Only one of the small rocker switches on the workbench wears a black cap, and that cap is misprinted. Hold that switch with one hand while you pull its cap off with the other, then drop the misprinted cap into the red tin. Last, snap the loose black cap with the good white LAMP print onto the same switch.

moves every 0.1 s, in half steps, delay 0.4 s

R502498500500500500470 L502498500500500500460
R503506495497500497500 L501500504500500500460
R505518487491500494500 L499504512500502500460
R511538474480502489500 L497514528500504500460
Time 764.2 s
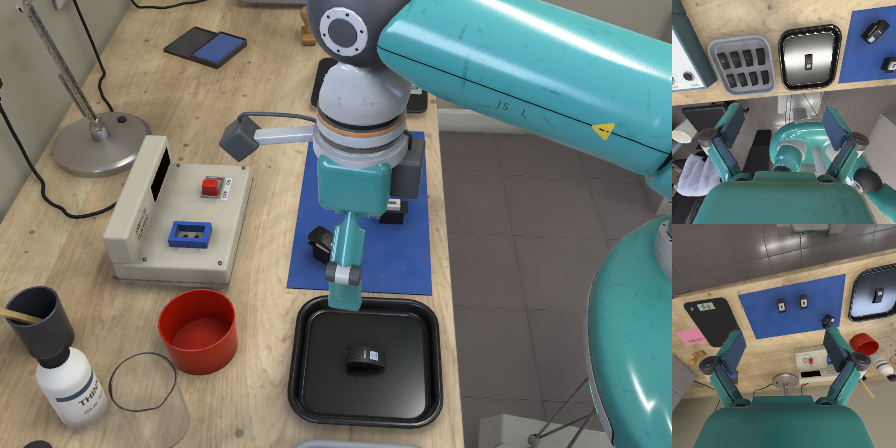C546 R539605441500600500480500402096e610560442 L505607343500600500520500598096e570567318

R518560459468502482500 L496524542500506500463
R525570449459506475500 L493532554500510500500
R530572439453510472500 L492536564500512500500
R533564436450516471500 L493540568500514500500
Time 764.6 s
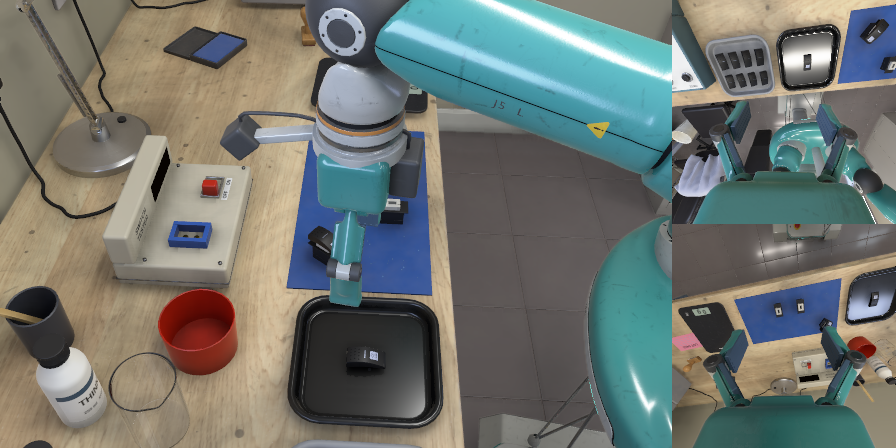C546 R540610438505600492479493402081e609561443 L505609346500600500521500598070e570568320

R533556436448522470500 L491542570502516500500
R530546437448526470500 L490542572502518500500
R523536440446532468500 L490542572500518502500
R513526448448538468500 L492544572500520502500
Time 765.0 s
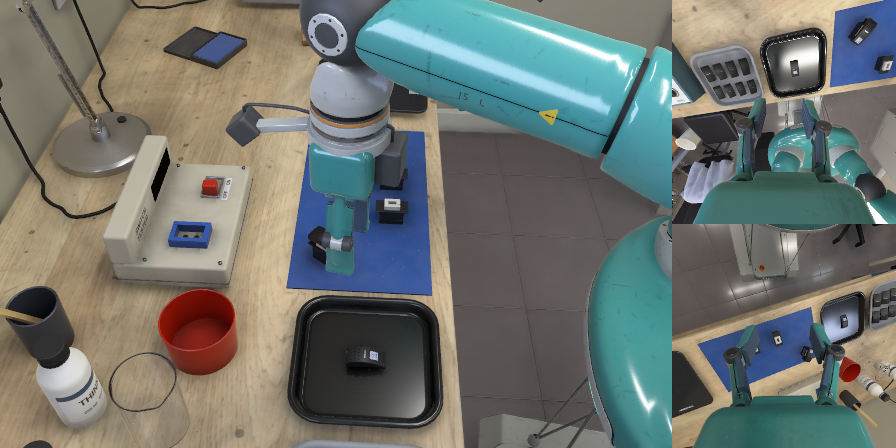C546 R546626425523588458468466411066e604564447 L503618360500600500530500595046e566571327

R507520454450540469500 L492542572500520500500
R499516463452544469500 L491542570502518500500
R490514475454548468500 L491542570502518500500
R485512486459550467500 L493542570500518500500
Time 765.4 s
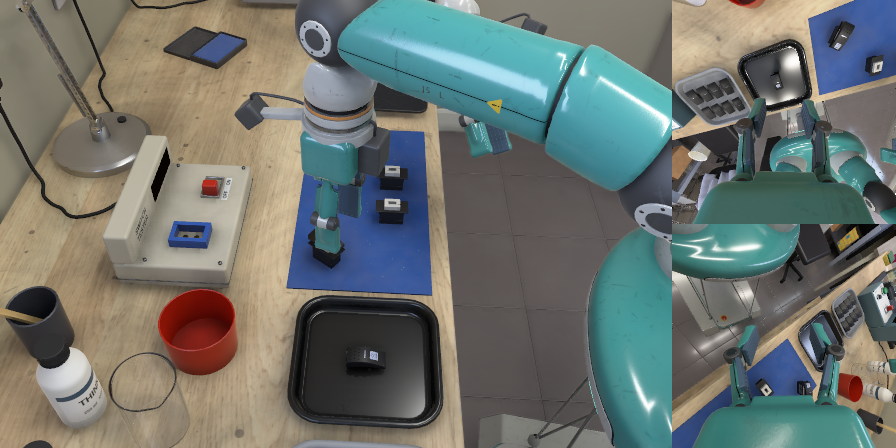C546 R551634413527562426443448436066e601568451 L501626374500600499541500591046e562575335

R481514495461552466500 L492544572500516500500
R476518506466552465500 L491548568501516502500
R473524516468552463500 L491554562501514502500
R476528523472552464500 L494554548502512500500
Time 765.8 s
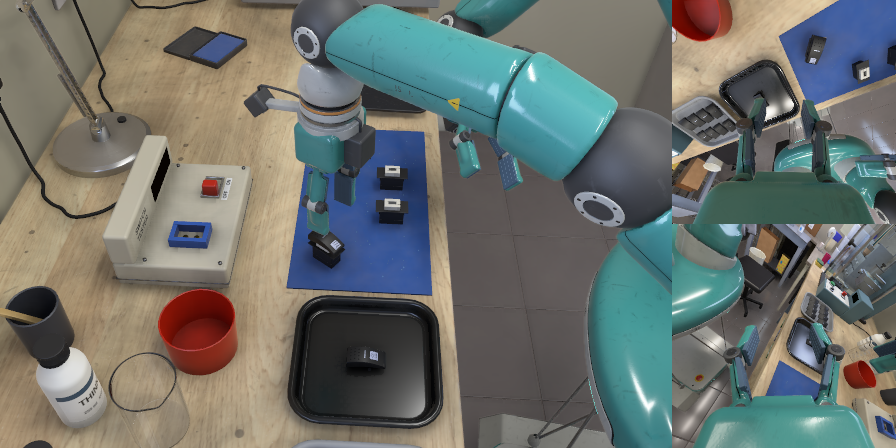C546 R549639406503523403413453486066e598575460 L499638391501600500556500583046e556587350

R481532526476548465500 L499552531500510500500
R488528524481538470500 L499540514
R494520517488526481500 L501528504
R498510510494514490500 L500516500
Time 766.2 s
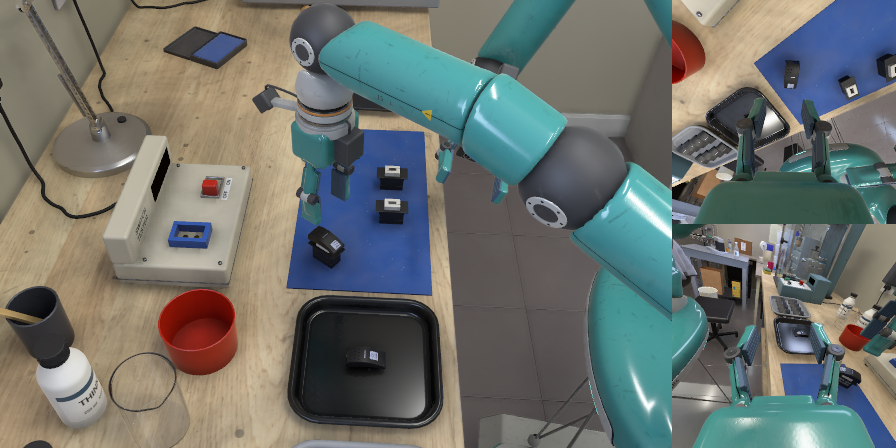C546 R543645409467502406407481532066e598580466 L497650405500600500564500577046e554601362

hold
hold
hold
hold
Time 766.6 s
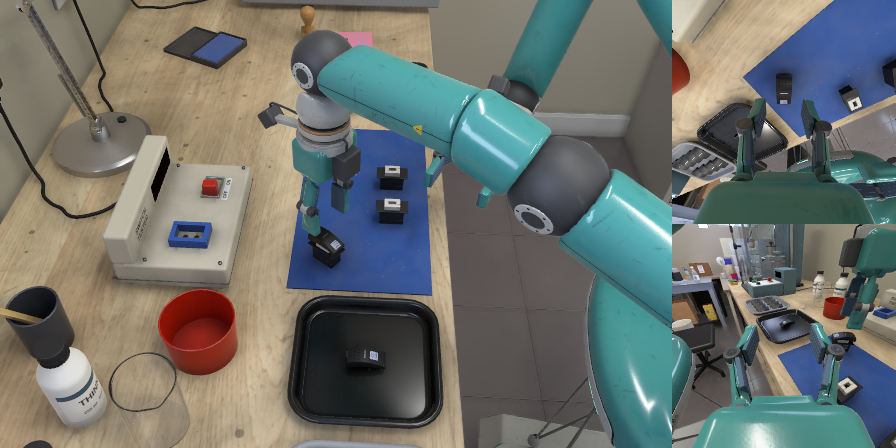C546 R541650413448500414414500552066e598583470 L497657407500600500566500575046e553603362

hold
R502494500 L502494500
hold
hold
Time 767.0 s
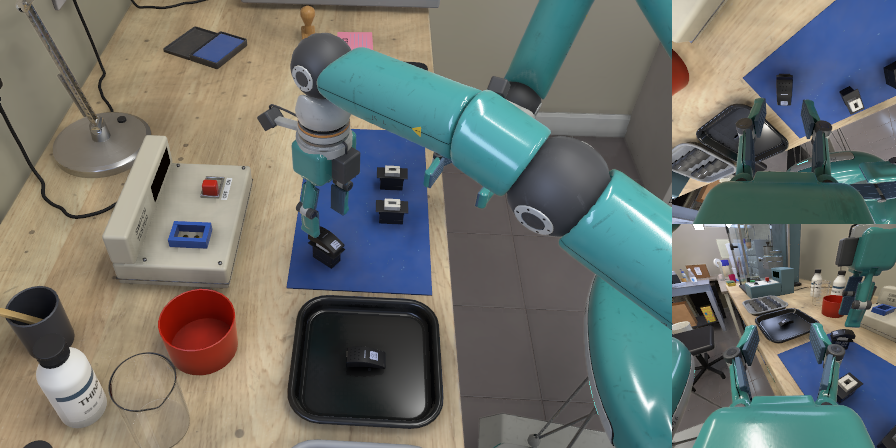C546 R541650413448500415415500552066e598583470 L496657407500600500566500575046e553603362

hold
L502522499
L502546499500498500500
L500550498502496500500
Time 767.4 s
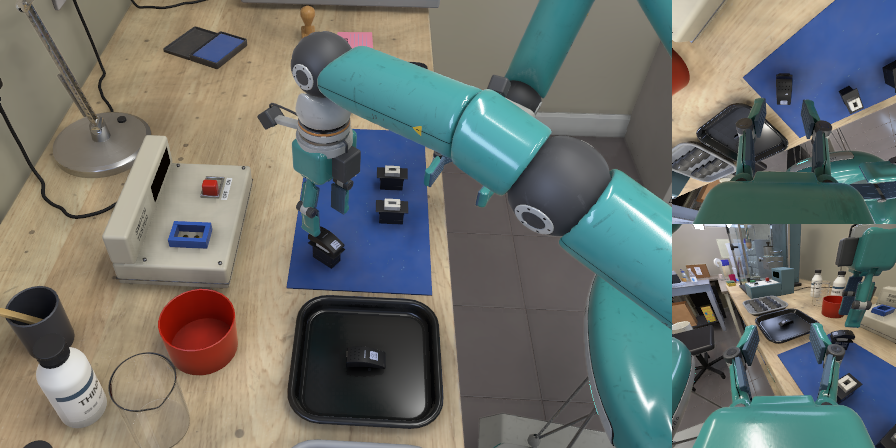C546 R541650413448500415415500552066e598583470 L497657407500600500566500575046e553603362

L500542500
L502524500
hold
L500496498
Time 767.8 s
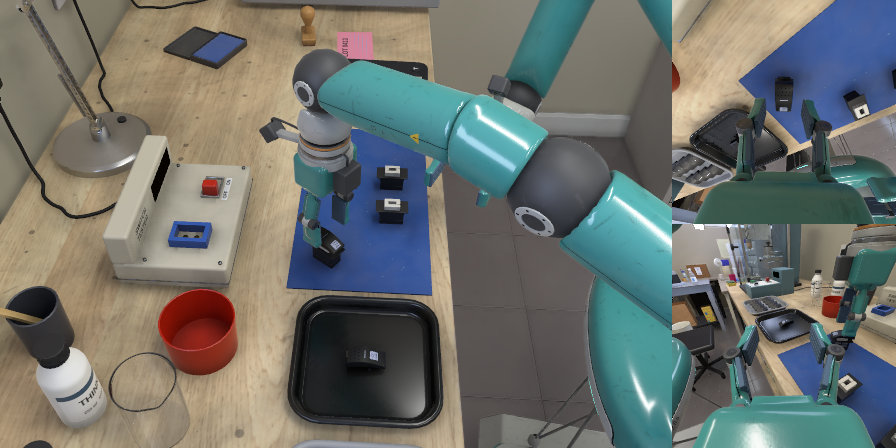C546 R541650413448500414414500552066e598583470 L497664407500600500565500576046e553603361

hold
hold
hold
L502498500500500500460
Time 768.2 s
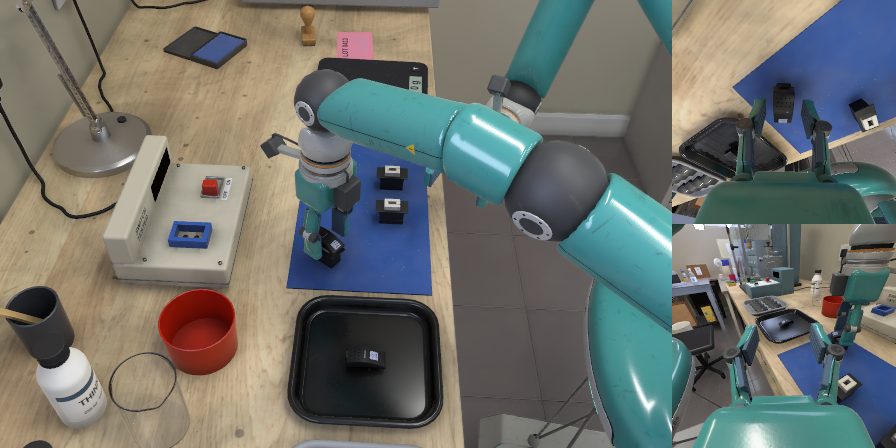C546 R541650413448500414414500552066e598583470 L497669407500600501565500576046e552603360

L502498500500500500460
L502496500500500500460
L500496500500500500460
L500496500500500500464
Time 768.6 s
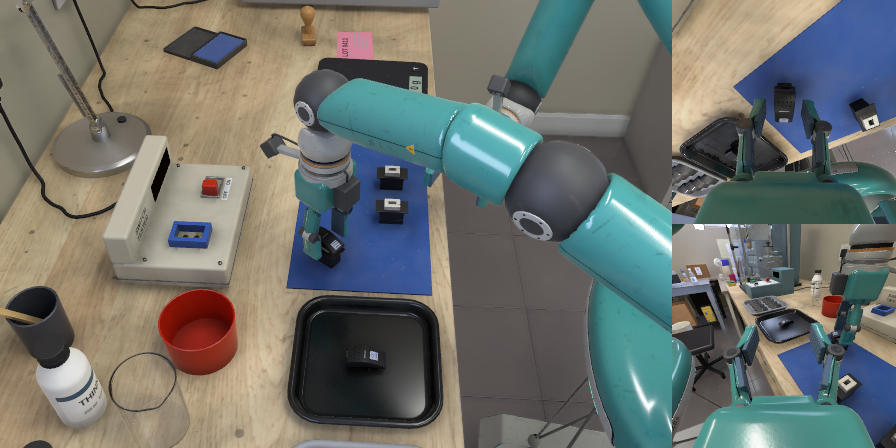C546 R541650413448500414414500552066e598583470 L497669407500600501565500576046e552603360

hold
hold
hold
L502486499
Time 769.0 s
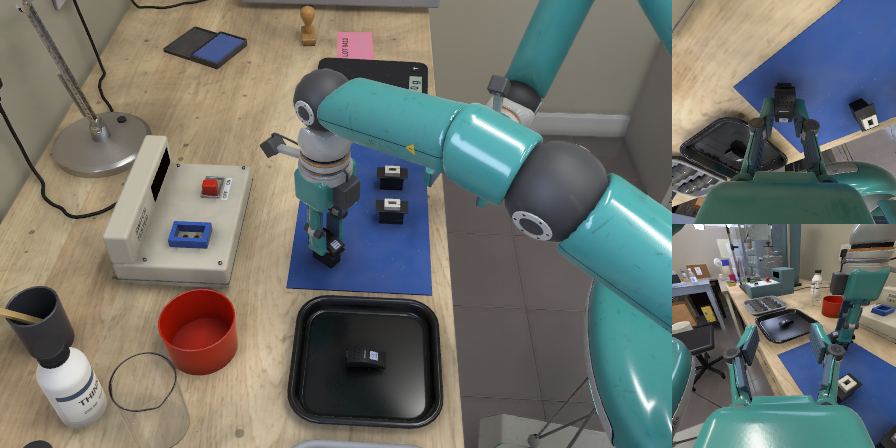C546 R541650413448500414414500552066e598583470 L497669407500600501565500576024e552603361

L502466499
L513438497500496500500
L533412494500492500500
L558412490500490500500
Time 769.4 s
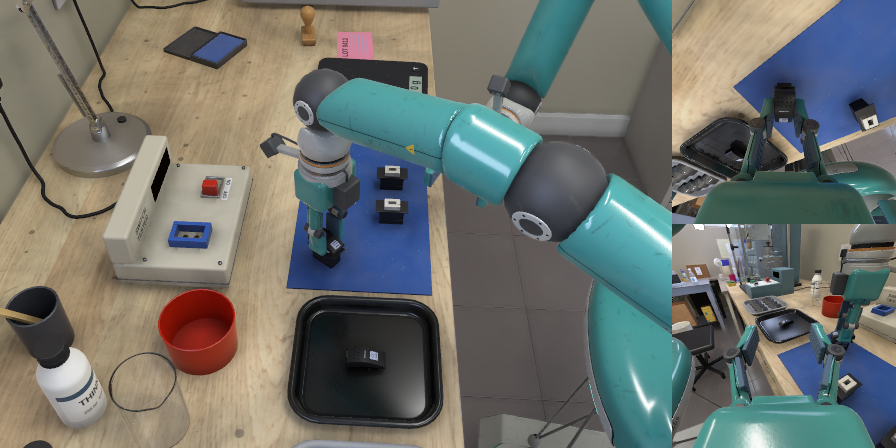C546 R541650413448500414414500552066e598583470 L497668407500600500565500576024e552603360

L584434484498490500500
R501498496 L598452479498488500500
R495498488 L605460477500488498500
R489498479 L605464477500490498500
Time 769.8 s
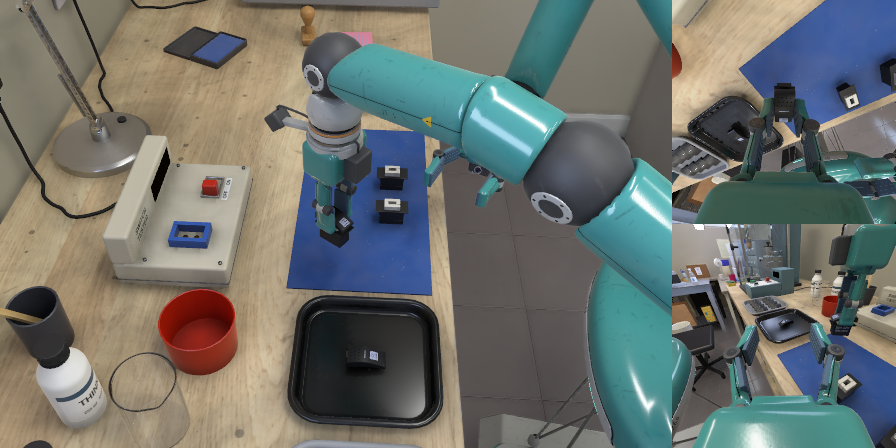C546 R541650413448500414414500552066e598583470 L503652405499600501561500580025e557591357

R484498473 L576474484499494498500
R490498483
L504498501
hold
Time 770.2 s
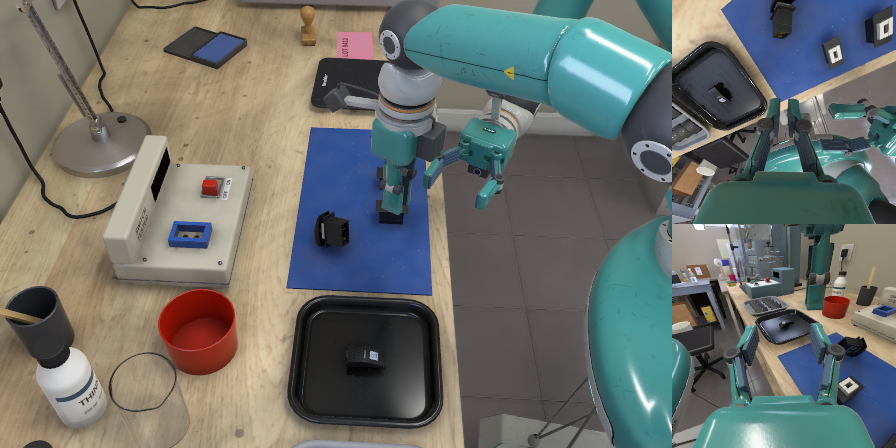C546 R540650411448500414414500552066e598583469 L523644401499600500554500584003e567575348

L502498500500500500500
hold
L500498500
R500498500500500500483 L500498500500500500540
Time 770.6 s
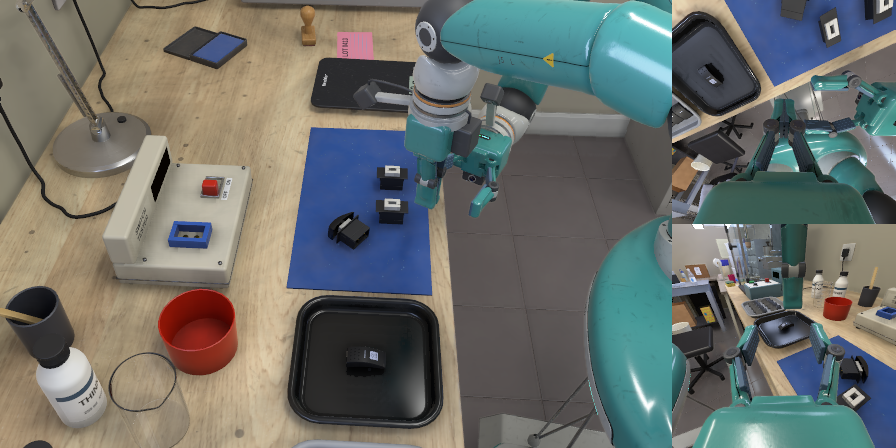C546 R538650408448500414414500552066e595583468 L529642400500600500553500585000e573569344

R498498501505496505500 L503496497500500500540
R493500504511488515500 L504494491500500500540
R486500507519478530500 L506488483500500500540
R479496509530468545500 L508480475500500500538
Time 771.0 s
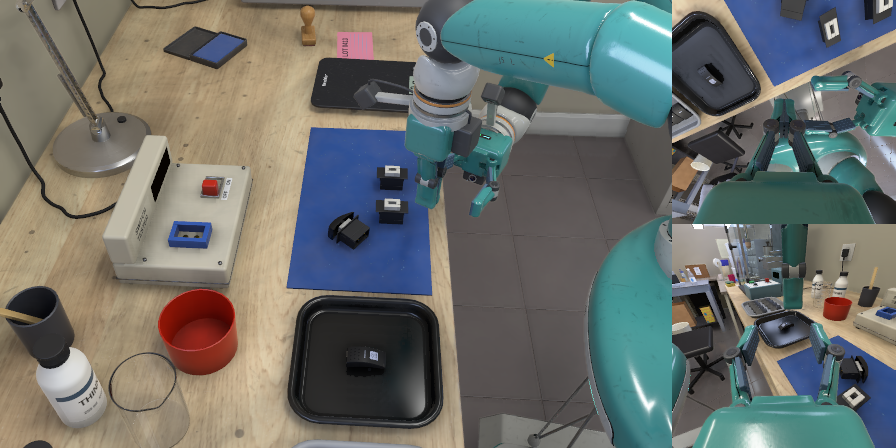C546 R538650408448500415415500552066e595583468 L530642400500600500553500585000e573569345

R477496511537460559500 L513472466
R479496511537454565500 L517466459
R479496511535452566500 L518464455
R481498512532452568500 L516464454
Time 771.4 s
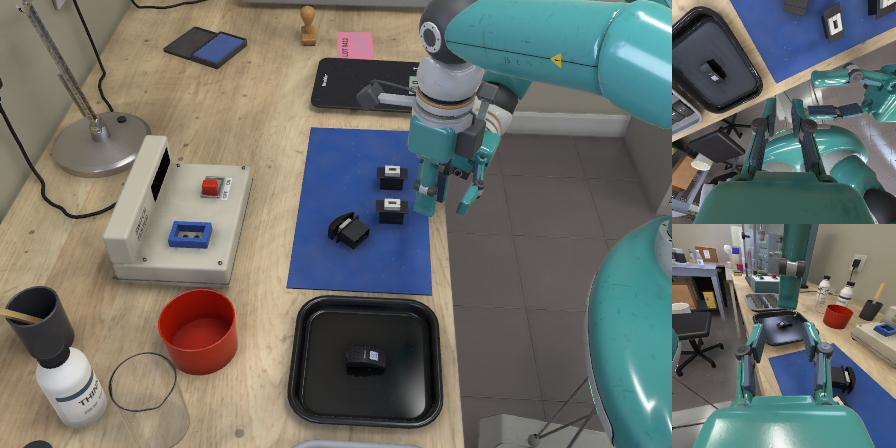C546 R535650410462503407410474536049e593585467 L531640397500600500553500585034e575567341

R481500510530450567500 L515468458500498500500
R481498510528448569500 L513472464
R481500510526446568500 L511478474
R481502510525444566500 L508484484
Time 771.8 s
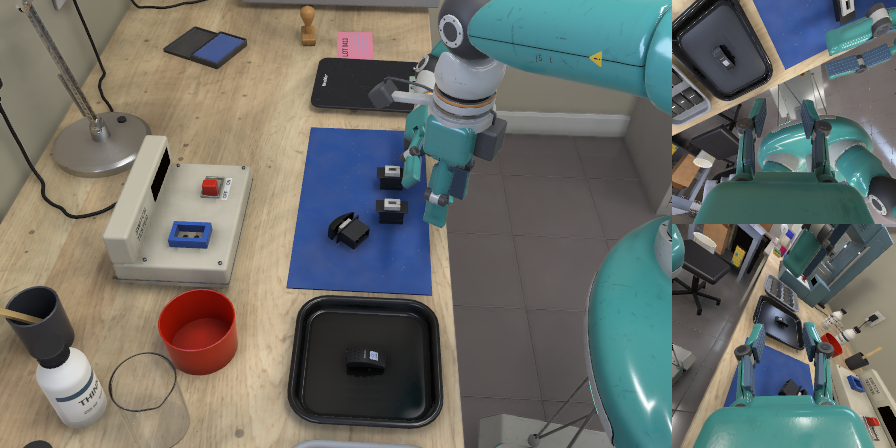C546 R530650413493518402432427492049e586588464 L534633387500600500553500585046e580562332

R481504510521442565500 L504490491
R482504508519440565500
R480506505519438565500
R480508505517436562500 L502498500
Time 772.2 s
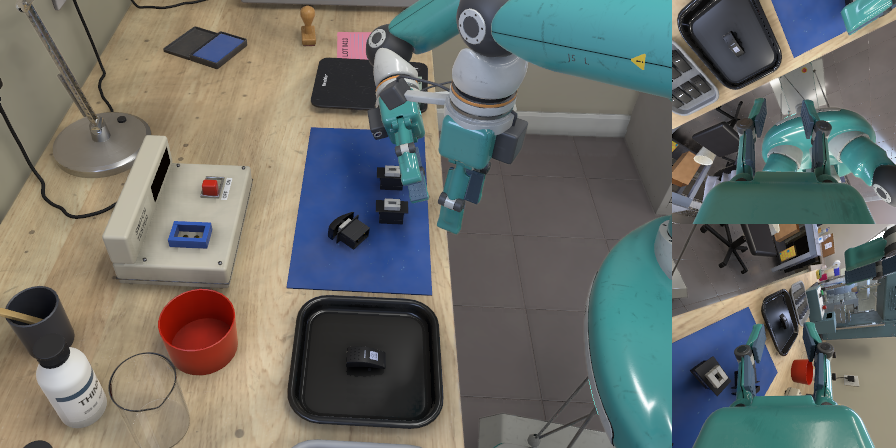C546 R526650415518541410487411457049e578592457 L536628381500600500552500585046e583560327

R480508505516434558500
R481512503517432556500
R481512501517430556500
R482514499517428554500
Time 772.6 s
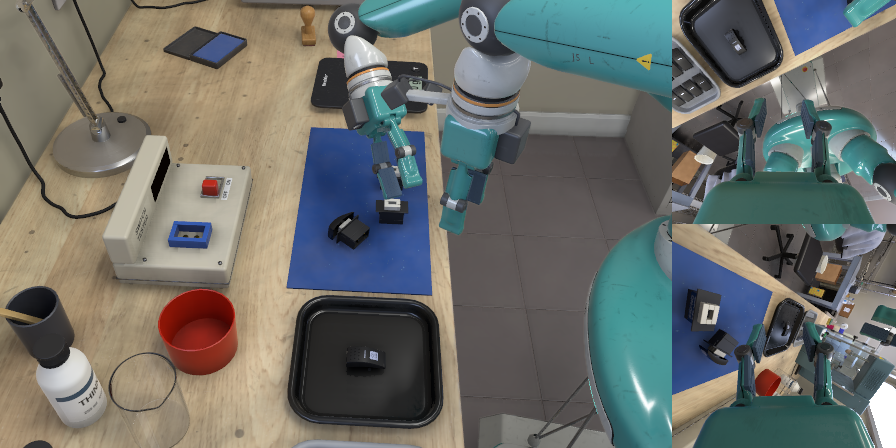C546 R522652417530562427544424453049e573594451 L536628381500600500552500585046e583560327

R482514499518426550500
R482516499521426547500
R480518497524424545500
R481520495525424541500
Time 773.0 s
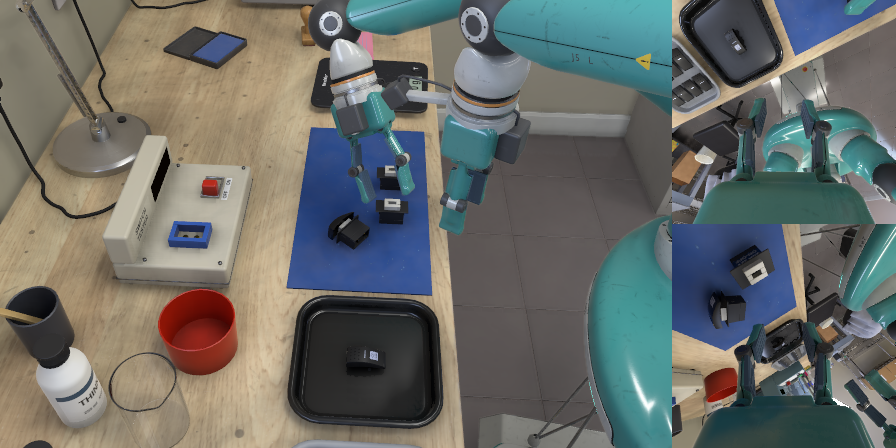C546 R517656417529585457592462488049e570592441 L536628381500600500552500585046e583560327

R481520493526426537500
R481520493527430534500
R483516494522442526500
R487512495516460518500
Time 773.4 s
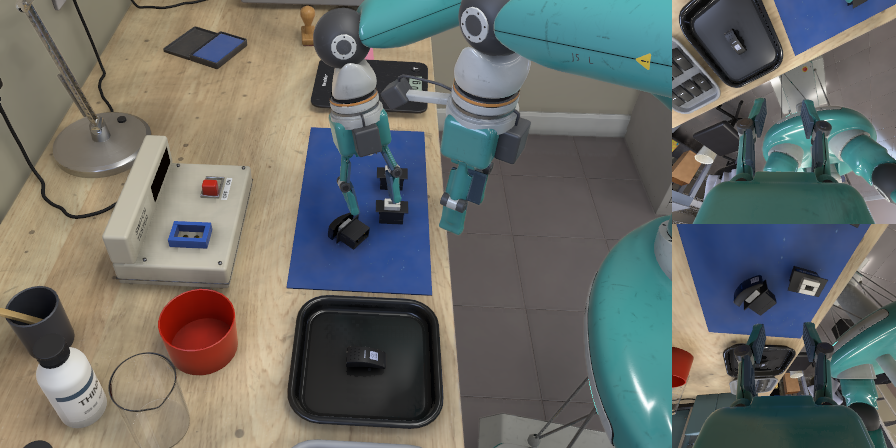C546 R513660417517597483594489533049e572587435 L536628381500600500552500585046e583560327

R493506496510478511500
hold
hold
R502502500
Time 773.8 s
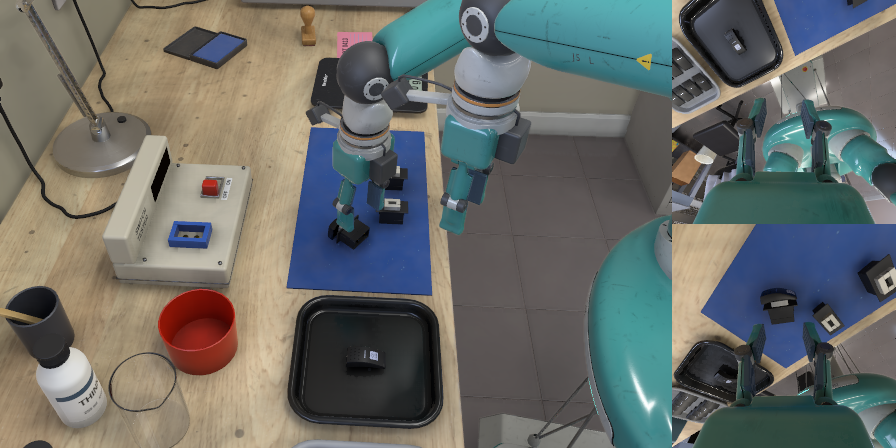C546 R508665416496600506567498574049e576581429 L536628381500600500552500585046e583560327

R501522502498500501500
R499544504496500501500
R499550504496500501500
R501544504
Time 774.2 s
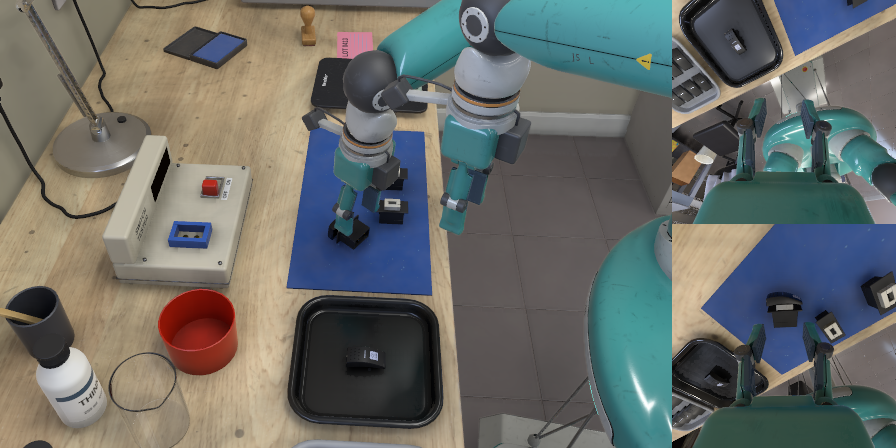C546 R508665415494600507564498577049e576581429 L536628381500600500552500585046e583560327

R501524502
R502506500
hold
hold
